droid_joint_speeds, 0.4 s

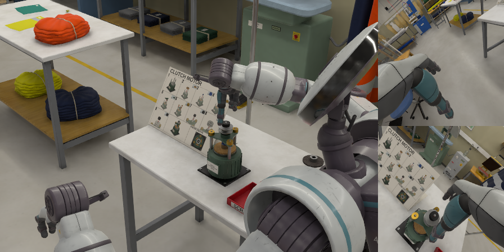R joints 94 49 -64 95 41 -115 103, 787 -394 1034, 0 0 -100, 29 -96 0, 77, tips 21 -10 153, 21 122 155, 8 55 93. L joints 40 39 11 121 41 -99 11, 636 437 1000, 0 0 -100, -100 0 0, 119, tips 21 14 152, 30 -130 154, 6 -130 154. Torso joints 468. Base. Camera -319 856 1924, 63 -60 -49, -69 -73 0

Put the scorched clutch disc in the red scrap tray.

[-0.19, 0.64, 0.08, 0.43, 0.13, 0.61, -0.38, 0.56, 0.000, 0.034, 0.000, 0.000, -0.034, 0.000, 0.000, 0.000, 0.000, -0.01, 0.00, 0.00, -0.01, 0.00, 0.01, -0.01, 0.00, 0.000, 0.000, 0.000, 0.000, 0.000, 0.000, 0.000, 0.000, 0.000, 0.003, 0.000, 0.000, 0.000]
